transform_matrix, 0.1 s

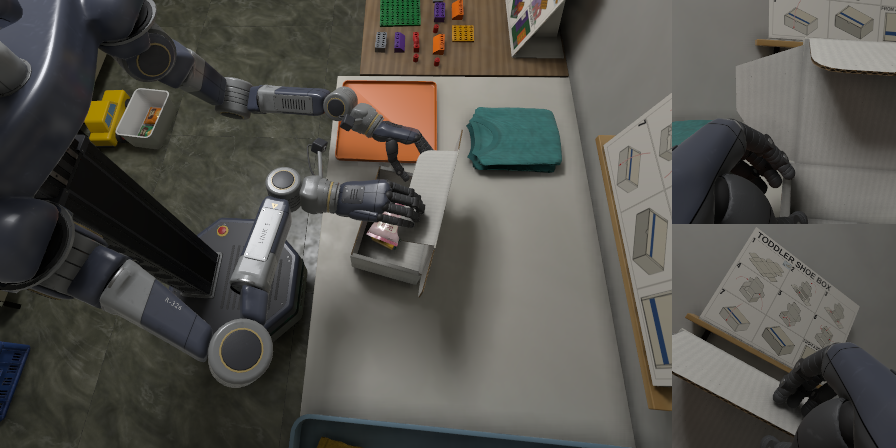R 600 -19 216, 76 1 -65, 64 -15 75, 32, tips 15 24 124, 21 69 126, 4 74 126, -12 71 121, -27 72 109. L 625 126 97, 38 -67 -64, -91 -16 -37, 30, tips 15 -25 124, 21 -69 125, 4 -70 126, -12 -70 122, -27 -72 109. Base. Camera 547 -346 901, -11 38 -92, 99 9 -8
right matrix: 0.091 0.639 0.763 0.600 0.989 -0.150 0.008 -0.019 0.120 0.754 -0.646 0.216; gripper: 0.032; thumb: 0.015 0.024 0.124; index: 0.021 0.069 0.126; middle: 0.004 0.074 0.126; ring: -0.012 0.071 0.121; little: -0.027 0.072 0.109
left matrix: -0.145 -0.915 0.377 0.625 -0.726 -0.161 -0.669 0.126 0.672 -0.371 -0.641 0.097; gripper: 0.030; thumb: 0.015 -0.025 0.124; index: 0.021 -0.069 0.125; middle: 0.004 -0.070 0.126; ring: -0.012 -0.070 0.122; little: -0.027 -0.072 0.109
base: 0.000 0.000 0.000

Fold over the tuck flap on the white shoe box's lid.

right matrix: 0.101 0.675 0.731 0.601 0.987 -0.161 0.012 -0.019 0.126 0.720 -0.683 0.212; gripper: 0.030; index: 0.021 0.070 0.126; middle: 0.004 0.068 0.126; ring: -0.012 0.070 0.121
left matrix: -0.147 -0.915 0.376 0.625 -0.728 -0.157 -0.668 0.127 0.670 -0.371 -0.643 0.094; gripper: 0.034; thumb: 0.011 -0.020 0.124; middle: 0.004 -0.069 0.126
